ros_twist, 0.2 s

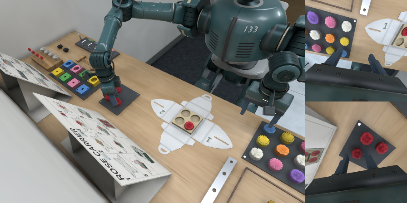R 524 -303 44, 0 1 -100, -70 -71 -1, 45. L 338 216 118, 1 1 -100, 0 -100 -1, 79. Base. Camera 806 226 659, -45 -47 -76, -64 76 -9

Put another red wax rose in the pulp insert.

right_twist: {linear: {x: -0.013, y: -0.002, z: -0.044}, angular: {x: 0.00, y: 0.00, z: 0.00}}
right_gripper: {position: 0.045}
left_twist: {linear: {x: 0.000, y: 0.000, z: 0.000}, angular: {x: 0.00, y: 0.00, z: 0.00}}
left_gripper: {position: 0.079}
cmd_vel: {linear: {x: 0.000, y: 0.000}, angular: {z: 0.00}}
